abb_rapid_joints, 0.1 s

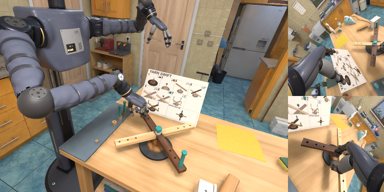R joints 62 29 -86 109 32 -68 62, 502 -11 171, 1 0 -100, 91 41 1, 31, tips 15 24 124, 23 69 125, 6 70 126, -10 40 66, -21 39 60. L joints 89 64 -57 122 76 -97 53, 477 262 478, 0 0 -100, -100 0 0, 96, tips 15 12 123, 21 -106 124, 4 -106 125, -13 -107 122, -28 -104 102. Torso joints 883. Base. Camera 752 -606 648, -31 81 -50, 91 40 8
T_ROB_R: MoveAbsJ [62.4,29.2,-86.0,108.8,31.5,-68.3,61.9], vmax, fine, tool0;
T_ROB_R: g_MoveTo 30.7;
T_ROB_R: Set_thumb [15.1,23.9,124.3];
T_ROB_R: Set_index [23.4,69.4,125.4];
T_ROB_R: Set_middle [6.2,69.9,125.5];
T_ROB_R: Set_ring [-9.8,40.1,66.0];
T_ROB_R: Set_little [-21.5,38.8,59.6];
T_ROB_L: MoveAbsJ [89.4,63.5,-57.2,122.3,75.7,-97.0,53.3], vmax, fine, tool0;
T_ROB_L: g_MoveTo 96.0;
T_ROB_L: Set_thumb [15.1,12.0,123.1];
T_ROB_L: Set_index [21.1,-105.6,124.2];
T_ROB_L: Set_middle [4.0,-106.2,125.3];
T_ROB_L: Set_ring [-12.5,-106.9,121.5];
T_ROB_L: Set_little [-28.1,-104.4,102.2];
Set_torso [882.8];
Set_base [0.0,0.0,0.0];

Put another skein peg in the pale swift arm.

T_ROB_R: MoveAbsJ [59.7,26.3,-88.1,113.4,26.8,-72.8,65.8], vmax, fine, tool0;
T_ROB_R: Set_thumb [15.4,24.4,124.3];
T_ROB_R: Set_index [23.4,69.5,126.0];
T_ROB_R: Set_middle [6.1,69.9,125.5];
T_ROB_R: Set_ring [-9.9,40.0,65.3];
T_ROB_R: Set_little [-21.3,38.8,59.6];
T_ROB_L: MoveAbsJ [89.4,63.6,-57.2,122.4,75.7,-96.9,53.3], vmax, fine, tool0;
Set_torso [883.7];
